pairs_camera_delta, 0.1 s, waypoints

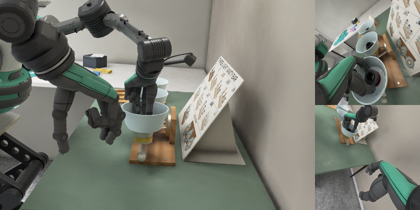R -114 55 548, -5 96 29, 75 -15 64, 62, tips 14 8 124, 23 85 125, 6 85 126, -10 40 66, -22 39 60. L -36 23 954, -6 95 30, 30 31 -90, 53, tips 15 -13 124, 24 -80 125, 6 -81 125, -10 -40 66, -22 -39 60. Base. Camera 457, 6 -95 -30

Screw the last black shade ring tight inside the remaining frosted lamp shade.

R: position x=+1 y=+0 z=+0 rotation rx=-0.1 ry=-0.1 rz=-0.2 grip=+1 thumb thumb_x=+0 thumb_y=+0 thumb_z=+0 index index_x=+0 index_y=+0 index_z=+0 middle middle_x=+0 middle_y=+0 middle_z=+0 ring ring_x=+0 ring_y=+0 ring_z=-1 little little_x=+1 little_y=+0 little_z=+0 | L: position x=+0 y=+7 z=+3 rotation rx=-0.3 ry=+0.6 rz=+0.5 grip=-10 thumb thumb_x=+0 thumb_y=-5 thumb_z=+0 index index_x=+0 index_y=+5 index_z=+0 middle middle_x=+0 middle_y=+5 middle_z=+0 ring ring_x=+0 ring_y=+0 ring_z=-1 little little_x=+0 little_y=+0 little_z=+0 | base forward=+0 left=+0 turn_left=+0.0
